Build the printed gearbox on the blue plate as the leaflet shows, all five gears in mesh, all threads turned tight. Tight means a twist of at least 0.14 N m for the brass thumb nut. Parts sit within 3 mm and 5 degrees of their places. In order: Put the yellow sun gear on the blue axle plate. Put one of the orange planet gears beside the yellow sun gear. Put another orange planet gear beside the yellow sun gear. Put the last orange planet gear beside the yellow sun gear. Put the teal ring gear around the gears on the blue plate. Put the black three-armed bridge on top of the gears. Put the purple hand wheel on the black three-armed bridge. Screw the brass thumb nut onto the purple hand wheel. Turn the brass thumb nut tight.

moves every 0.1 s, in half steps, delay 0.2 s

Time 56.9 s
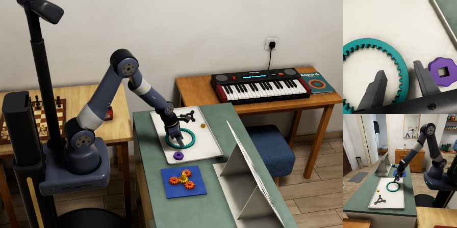C538 R521835629539592502506500400044e456711607

hold
R499506498500500500485
R499514498
R499524498
R499532498
R499528498
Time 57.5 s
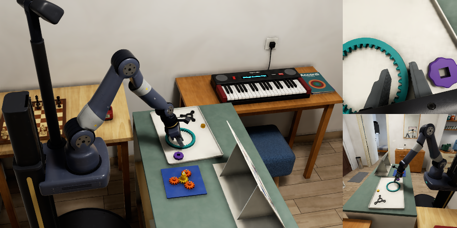C538 R521838629539592502506500400029e458713608

R499518498
R499508498500498500500
hold
hold
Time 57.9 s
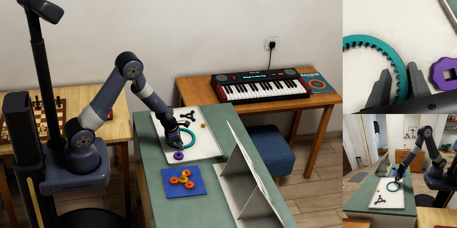C538 R521843629539592502507500400029e461716610

R499498498500500500471
hold
hold
hold
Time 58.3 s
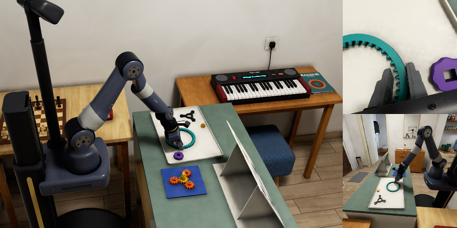C538 R521843629539592502507500400017e461716610

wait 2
R499484498
R500466497
R500438497
R499420493502502499500
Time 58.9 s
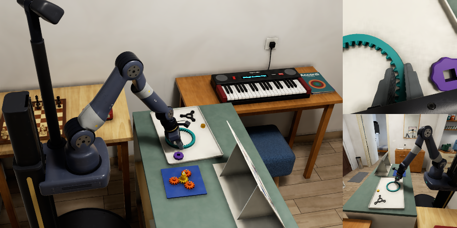C538 R521842629539592502507499400016e460715609

R495422475503506500500
R493440451501512502500
R492464424500520500500
R489486405500524500500
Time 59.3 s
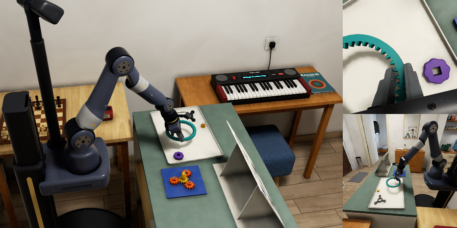C538 R521826626539592502504500400016e449705601

R489496392500526500500
R489496392500528500500
R488498391500528500500
R487498389498528501500
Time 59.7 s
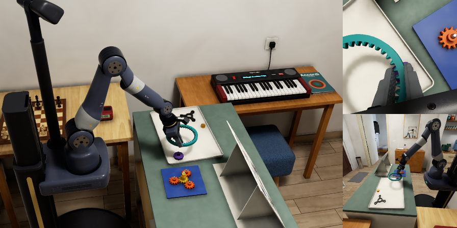C538 R519823608539592496489501401016e446703595

R486498392498528501500
R488496394499528498500
R488496391499528498500
R488498394500526500500
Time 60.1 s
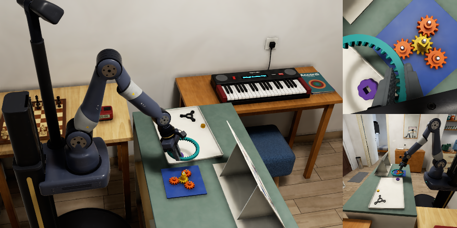C538 R516822585537592488468501405016e444701587

R490504410500522500500
R492512431498518501500
R494534458
R498554481499504498500
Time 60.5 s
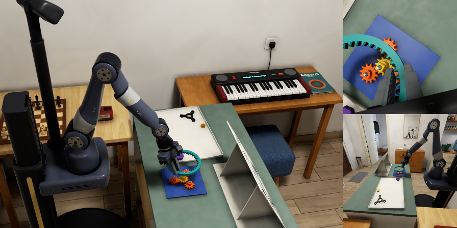C538 R513823561534592481450501414016e444701578

R499552496
R498538501
R498520501
hold
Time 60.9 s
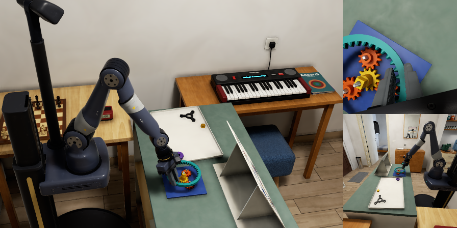C538 R512833557533592479447500415016e453706576

hold
hold
R498500501
R498506501500502500500
R498510501500504500500
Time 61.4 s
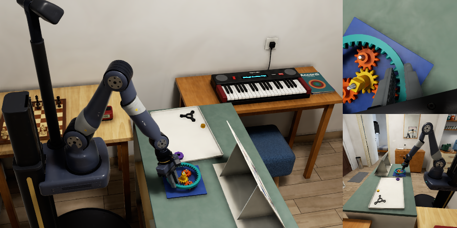C538 R512834557533592479447500415016e454706576

R500510500
R499508498
R497508500
R497510500
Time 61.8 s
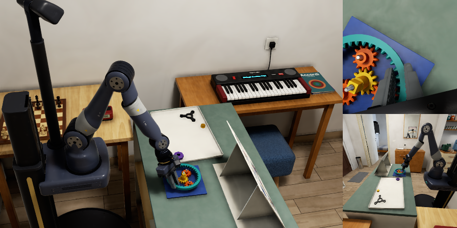C538 R512836557533592479445500416016e456707576

R498510501
R500510500
R500508500
R499508498
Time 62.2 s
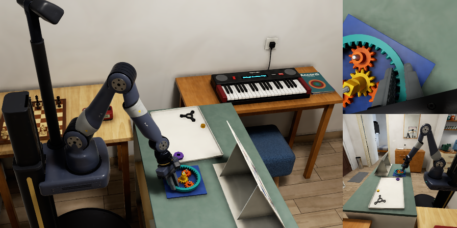C538 R512839557533592478445500416016e458709575

R497508500
R497510500
R498510501
R500506500
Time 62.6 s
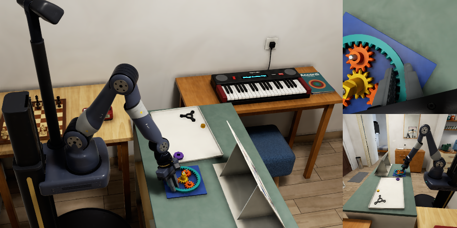C538 R512841557533592478445500416016e460710575

R500498500
hold
hold
R497500500
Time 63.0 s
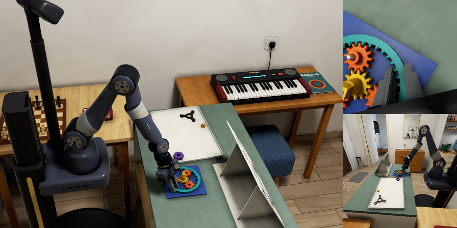C538 R512842557533592478445500416016e460711575

hold
hold
R500500500500500500510
R500500500501500502506
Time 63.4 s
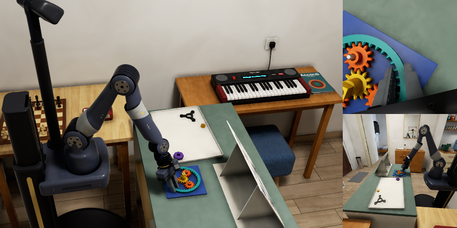C538 R512842557533592479445500416016e460711575

hold
hold
hold
hold
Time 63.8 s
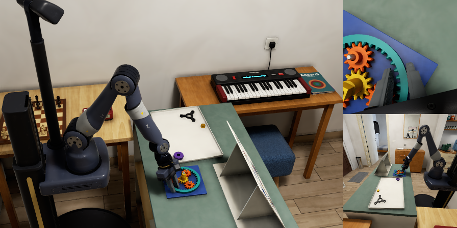C538 R512842557532592479445500416022e460711575

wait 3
R497500500
hold
R498500501
hold
hold
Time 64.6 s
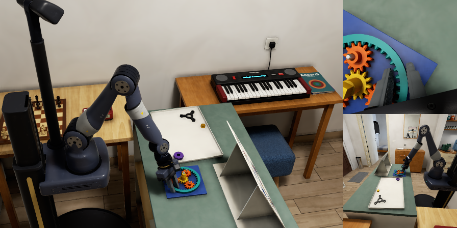C538 R512842557532592479445500416022e460711575

R500484500
R499466498
R499438498499500498500
R498420501
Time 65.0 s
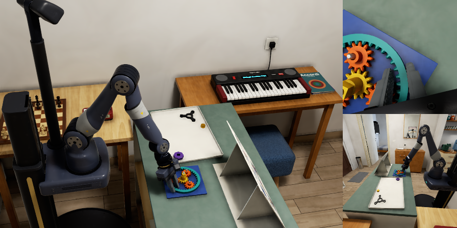C538 R512841558532592479445500416022e459710575

R502424512
R505444525500498500540
R509470552500498500540
R511492576500498500540
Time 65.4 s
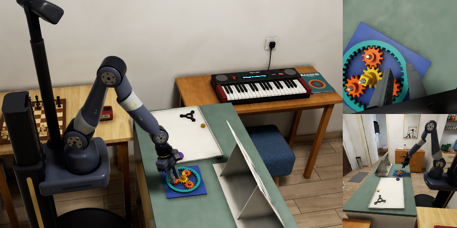C538 R512826559533592479445500416022e447702578

R514500595500498500540
R516502604500496500540
R515504607500496500540
R516504604500496500500
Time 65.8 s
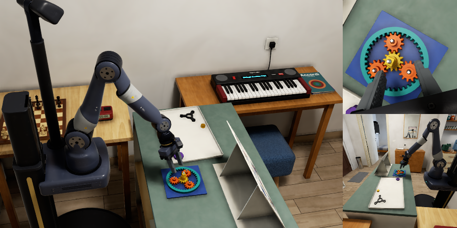C538 R515822574533592479446500416051e445701584

R516504604502496499500
R516504604502496499500
R516504604
R516504604500496500500
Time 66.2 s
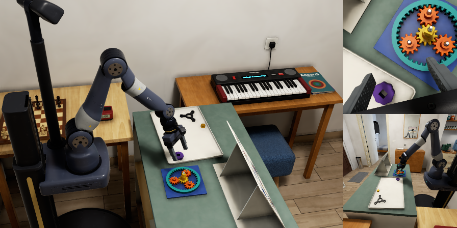C538 R519823600534592479449500414091e449705597

R514502602
R516502604502496499500
R516504604502496499500
R514504602502496499500
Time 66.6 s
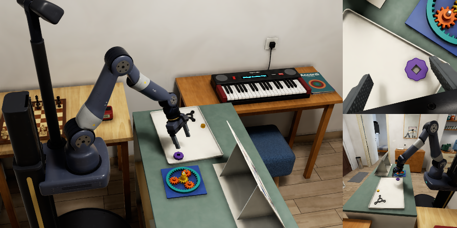C538 R522824620535591480451499413091e452708606

R514502602500496500500
R517502603500496500500
R517504603502496499500
R516504601500496497500
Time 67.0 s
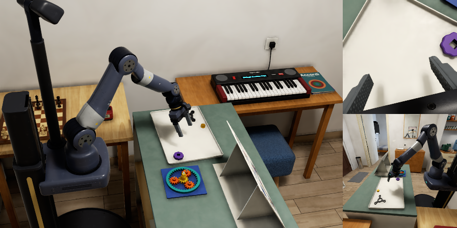C538 R527825646536591481453499412091e456717621

R514502602500496497500
R514502602502496499500
R516502601500496500500
R516506601500496500500
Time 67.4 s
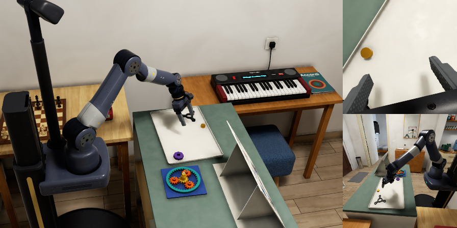C538 R530825666537591481456500410091e458724630

R515522597502496499500
R513538585
R510542562
R505534535502498499500
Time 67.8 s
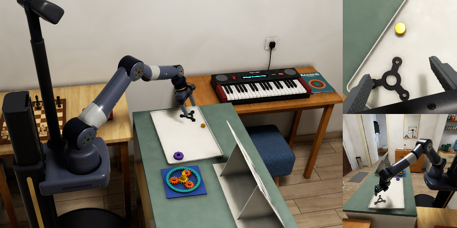C538 R534829690538591482458500409091e461744645

R501516514
R500502503
hold
hold
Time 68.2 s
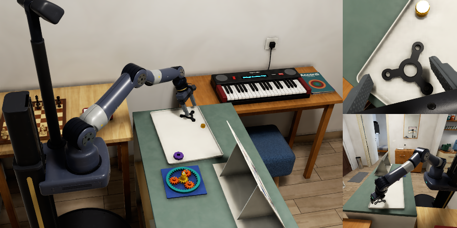C538 R536835698538591483459500409091e462751648

hold
hold
hold
R499496496
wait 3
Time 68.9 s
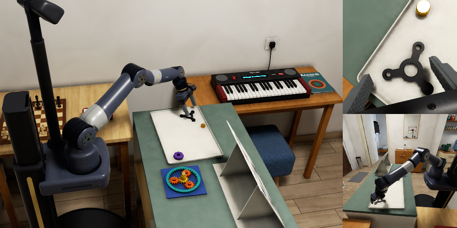C538 R536835697538591483459500409091e462751648

R499506498500500500493
R499514498
R499524498
R502528499
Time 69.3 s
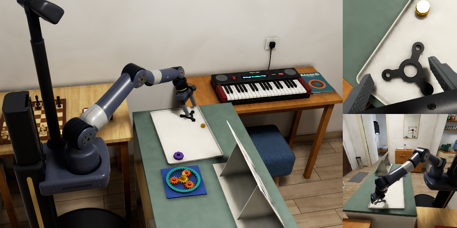C538 R536836697538591483459500409084e462751648

R500526497
R500518497
hold
hold
